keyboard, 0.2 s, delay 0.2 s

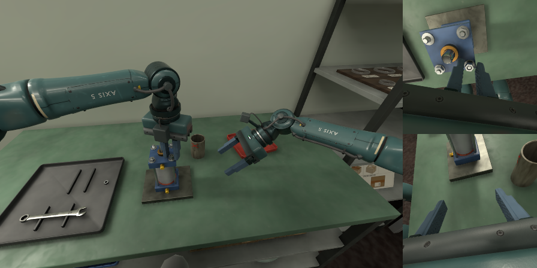R 78 407 392, -76 64 -11, -13 1 99, 85. L -82 335 347, -1 100 -1, 96 1 -26, 21. Base. Camera 501, 0 61 79, 100 0 0

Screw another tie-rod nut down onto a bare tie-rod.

L> q26
